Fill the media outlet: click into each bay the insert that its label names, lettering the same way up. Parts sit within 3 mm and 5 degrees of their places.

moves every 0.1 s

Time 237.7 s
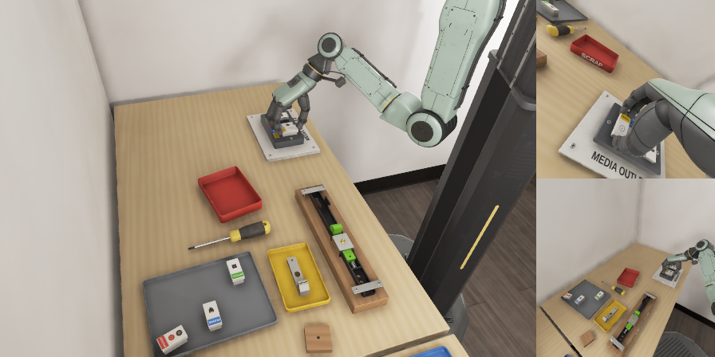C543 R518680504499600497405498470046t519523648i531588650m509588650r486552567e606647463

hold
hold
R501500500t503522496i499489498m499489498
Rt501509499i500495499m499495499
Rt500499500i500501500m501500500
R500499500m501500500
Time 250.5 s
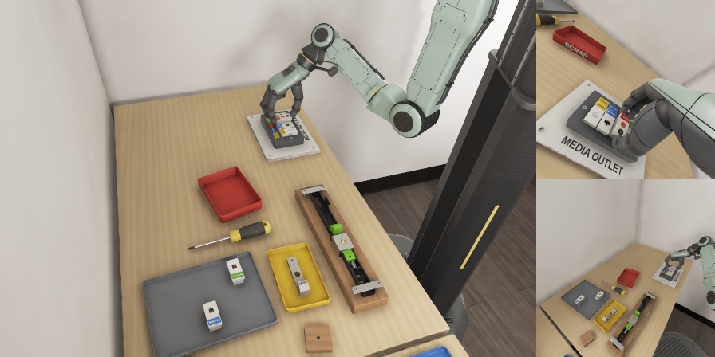C543 R513679518498600499404497471046t519523649i531588650m509588650r486552567e597647471

R500503499501500500500
R500501500
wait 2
R500500500t501514498i499493499m499493498
R500501500t500501500i500499500m500499500
R500500500t500499500i500501500m500501500
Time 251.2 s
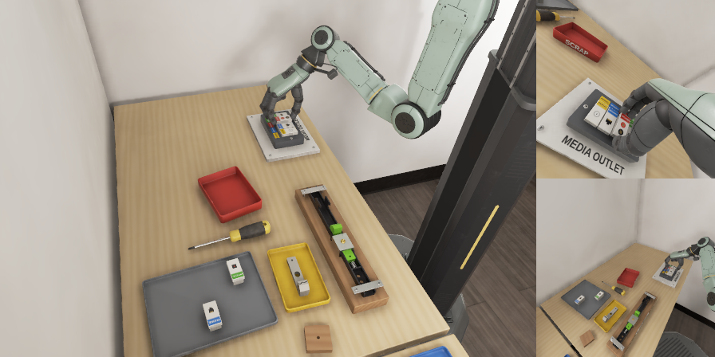C543 R513680518498600499404498471048t519522649i531588650m508588650r486552567e598647471

R500498500
R500496500t500500499i500501500m500501500
R499495499t500499500i500501500m500501500
R496494498t500496500i500505500m500505500r500500501
R492494498501500499500t500494500i500507500m500507500r500498505
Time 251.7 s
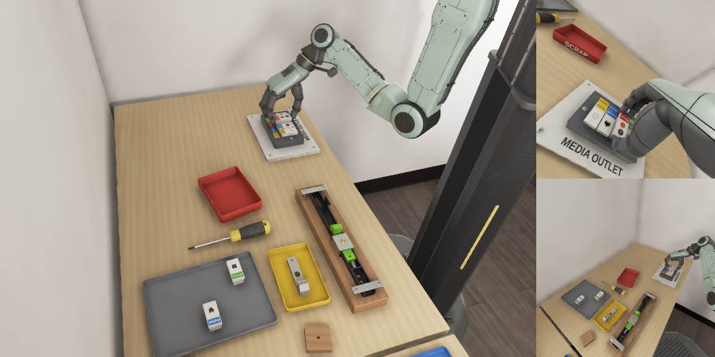C543 R513678517498600499404498471053t519519649i531591650m509591650r486552567e597647471

R486496496t500496500i500505500m500505500r500499506
R482499494500500498500t500499500r500499506
R485503495r500499506
R490506497i499500500r500499505
R496510499r500498505
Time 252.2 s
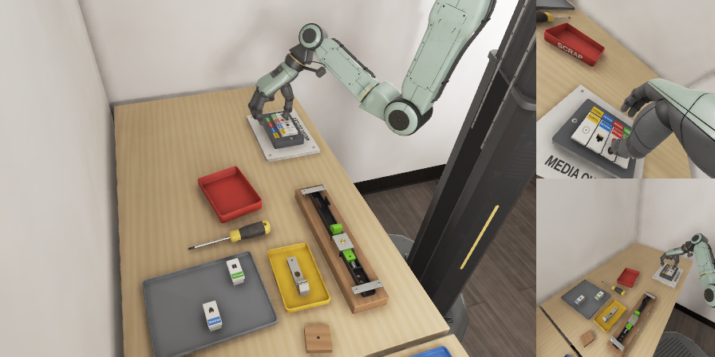C543 R505678515500600500404500471061t519516649i531596650m509596650r487550577e594646474

R499511499
R501514499t500501500
R501518500
R501518500
hold
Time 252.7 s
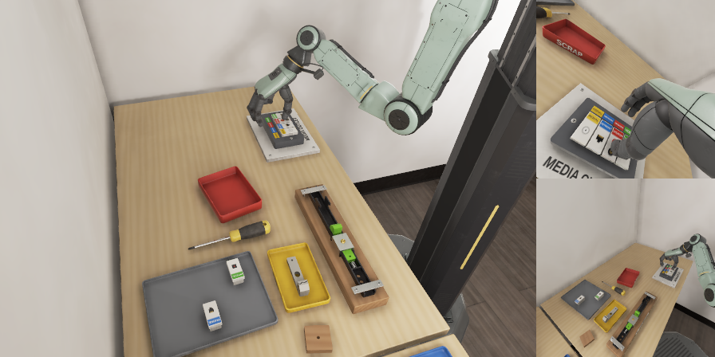C543 R505679515502600501404503471062t519515648i530596650m509596650r487548580e593646474

Rt500502501
hold
R501516499t500500502i500502500m499502500
R501511499t500496502i500504500m499504500
R502504499i500504500
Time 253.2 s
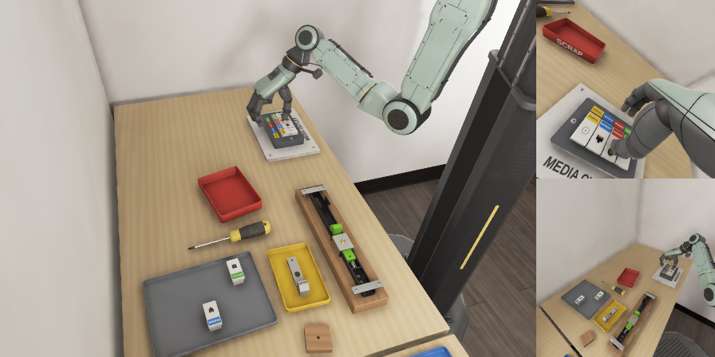C543 R505679515503600502404504471064t519515649i530598650m508598650r487548580e592646475

R502492500t500495501
R502477500t501494500
R501464500t500498499
R500461500500500501500t500500499
R500464501t500501499
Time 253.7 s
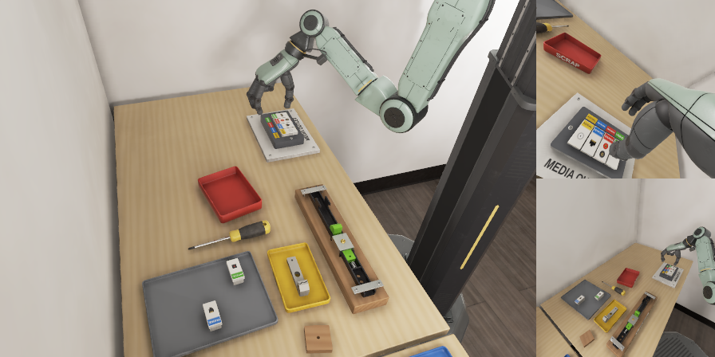C543 R505668515500600500404500471071t520510649i530600650m508600650r487548580e590646477

R499468501
R499475501
R500483500
hold
R500498500
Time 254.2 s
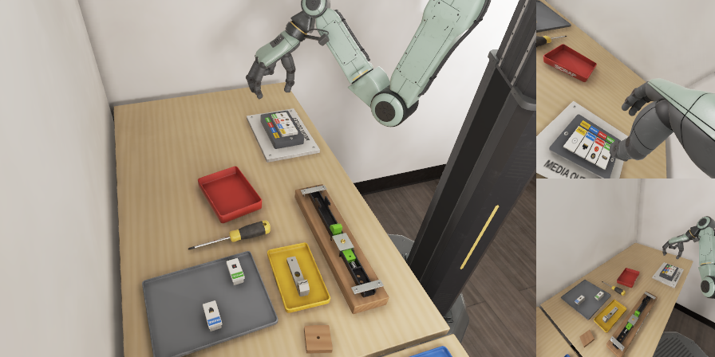C543 R505654515500600501404500471070t520511649i530600650m508600650r487548580e586645481

hold
R500500500
hold
hold
hold
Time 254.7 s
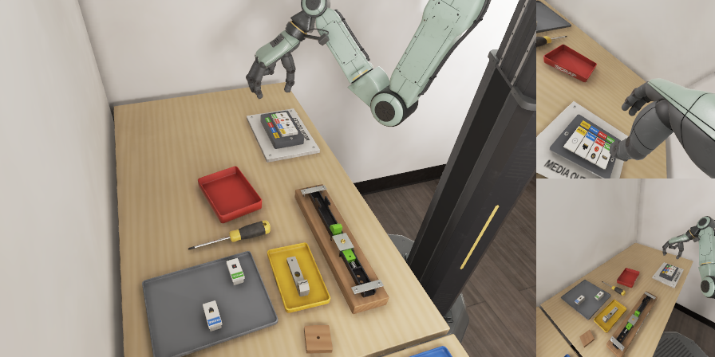C543 R505654515500600500404500471070t520511649i530600650m508600650r487548580e586645481

hold
hold
hold
hold
hold
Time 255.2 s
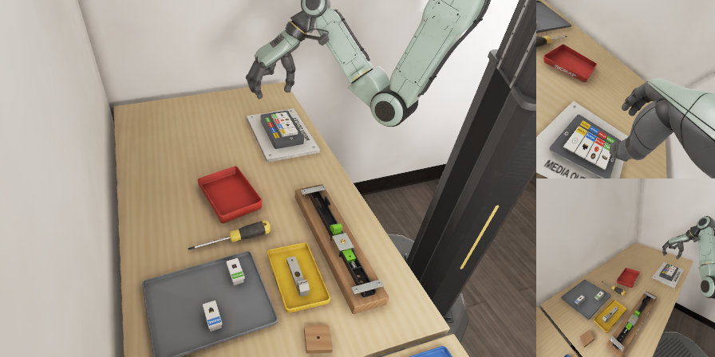C543 R505654515500600500404500471070t520511649i530600650m508600650r487548580e586645481

done
